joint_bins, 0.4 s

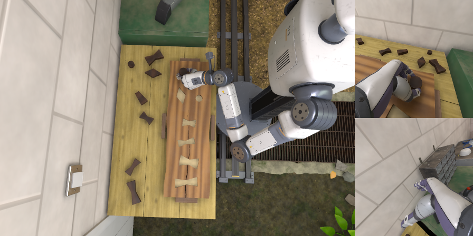R joints 56 46 -28 138 21 -110 126, 538 -251 1279, 82 36 -45, 40 -92 1, 96, tips 15 -12 123, 21 106 124, 4 106 125, -13 107 122, -28 104 102. L joints 21 20 -62 120 -15 -80 111, 467 -30 921, 33 -57 -75, -87 -50 0, 20, tips 15 -22 124, 15 -70 125, 6 -45 62, -10 -43 56, -22 -42 51. Torso joints 764. Base. Camera 492 375 1974, 0 -17 -98, -100 -3 1

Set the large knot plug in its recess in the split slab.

128 128 128 128 128 128 128 255 128 128 128 128 128 128 128 128 128 128 128 128 128 128 128 128 128 129 125 130 131 128 13 128 128 128 128 128 128 128 128 128 128 128 128 128 128 128 128 128 128 128
